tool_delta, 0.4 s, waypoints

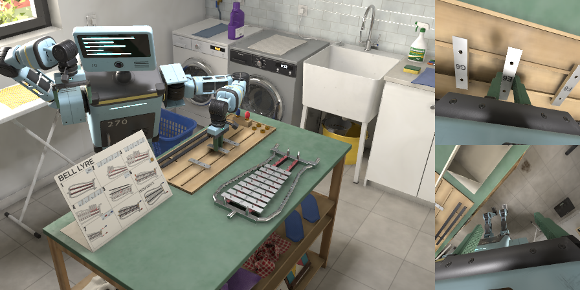R -559 759 1590, 0 100 0, -93 0 -36, 110. L 5 1106 1827, -1 100 0, -59 -1 -80, 24. Base. Camera 1145, 0 51 86, 100 0 0

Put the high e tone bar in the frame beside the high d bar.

R500500500 L545493453500500500476
